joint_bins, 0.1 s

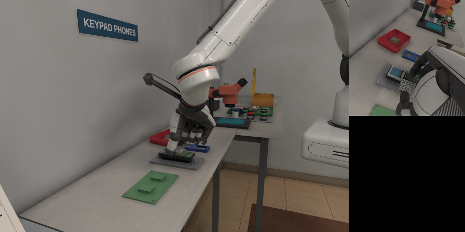R joints -58 35 102 -65 77 143, 484 371 815, 31 11 -94, 29 -96 -1, 17, tips 24 39 154, 24 91 156, 9 63 92, -14 60 82, -31 58 75. Torso joints 473. Base. Camera 53 887 1070, 63 -75 -21, -77 -64 -2

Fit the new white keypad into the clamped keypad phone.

131 126 135 127 123 132 4 128 129 128 128 127 128 128 128 127 128 128 128 128 129 127 128 128 128 128
